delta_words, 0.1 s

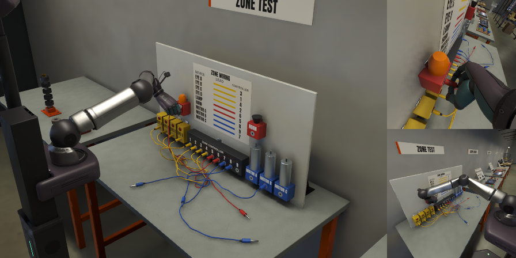R -106 870 1912, 27 93 23, 65 0 -76, 3, tips 17 34 106, 18 58 108, 6 45 63, -10 44 56, -22 42 50. Base. Camera 1077, -1 45 89, 100 2 0

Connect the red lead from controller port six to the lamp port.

R right 8 up 1 away 8 tipaway 0 close 3t504520489i505478484m500500500r500500500l500500500 B500500500
